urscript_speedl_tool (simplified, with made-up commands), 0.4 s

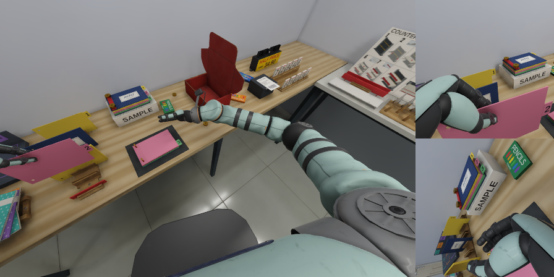R -158 396 362, -87 -22 -45, -45 71 54, 24, tips 13 21 105, 18 58 105, 3 57 105. L -447 342 162, 50 80 33, 58 -3 -81, 0, tips 13 -34 104, 18 -43 105, 4 -44 105. Base. Camera 544, 3 82 57, 100 -4 0

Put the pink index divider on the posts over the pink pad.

right: speedl(in_tool([0.000, 0.000, 0.000, 0.00, 0.00, 0.00]), a=5)
right: rq_move(180)
right: set_thumb([0.000, 0.000, 0.000])
right: set_index([0.000, 0.000, 0.000])
right: set_middle([0.000, 0.000, 0.000])
left: speedl(in_tool([0.143, -0.021, 0.007, -0.35, 0.03, -0.29]), a=5)
left: rq_move(255)
left: set_thumb([0.000, 0.000, 0.000])
left: set_index([0.000, 0.000, 0.000])
left: set_middle([0.000, 0.000, 0.000])
set_base([0.000, 0.000, 0.000])
